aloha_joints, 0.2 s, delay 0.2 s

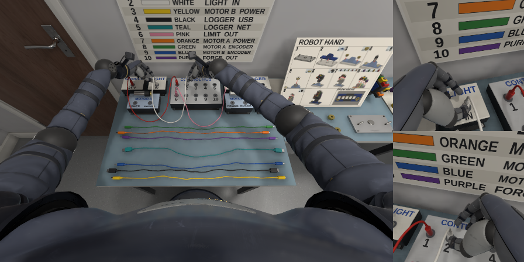R joints 52 11 -62 60 38 -38 63, 694 33 98, 5 57 -82, 100 -9 0, 10, tips 14 29 124, 15 65 126, 7 43 71, -10 41 63, -21 38 58. L joints 41 30 -35 61 66 -44 18, 697 218 92, 5 -57 -82, -100 -9 0, 10, tips 15 -29 124, 15 -65 126, 6 -43 70, -10 -41 63, -22 -40 58. Torso joints 776. Base. Head 0 63. Camera 114 0 667, 45 0 -89, 0 -100 0
[0.719, 0.516, -0.603, 1.065, 1.153, -0.763, 0.313, 0.11, 0.015, -0.029, 0.124, 0.015, -0.065, 0.126, 0.006, -0.043, 0.070, -0.010, -0.041, 0.063, -0.022, -0.040, 0.058, 0.913, 0.191, -1.077, 1.045, 0.661, -0.662, 1.106, 0.11, 0.014, 0.029, 0.124, 0.015, 0.065, 0.126, 0.007, 0.043, 0.071, -0.010, 0.041, 0.063, -0.021, 0.038, 0.058, 0.776, 0.000, 0.000, 0.000, 0.000, 1.101]

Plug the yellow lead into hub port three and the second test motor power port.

[0.669, 0.679, -0.636, 1.440, 0.925, -0.921, 0.607, 0.11, 0.014, -0.028, 0.124, 0.015, -0.065, 0.126, 0.006, -0.043, 0.072, -0.010, -0.041, 0.065, -0.022, -0.040, 0.059, 0.909, 0.366, -1.095, 1.460, 0.542, -1.008, 1.229, 0.11, 0.015, 0.029, 0.124, 0.016, 0.065, 0.125, 0.006, 0.043, 0.074, -0.010, 0.041, 0.065, -0.021, 0.039, 0.059, 0.775, 0.000, 0.000, 0.000, 0.000, 1.100]
